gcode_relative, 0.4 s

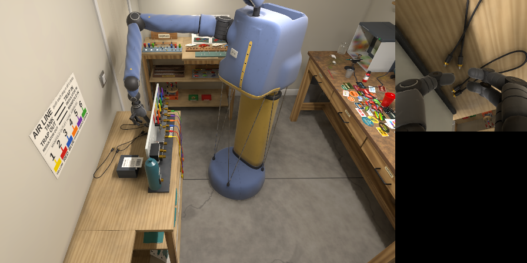R 729 -323 909, -8 -4 -100, 40 -91 0, 23, tips 0 -24 159, 15 22 160, -15 22 160. Base. Camera 1272 923 2076, -47 -56 -69, -77 64 0

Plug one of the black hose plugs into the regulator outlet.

G91 G1 X-4.8 Y2.3 Z-36.8 A0.5 B-0.1 C-2.0 S16.3
M100 (thumb) 0.0 2.0 -0.6
M100 (index) 0.0 -1.4 -0.5
M100 (middle) 0.0 -0.9 -0.5
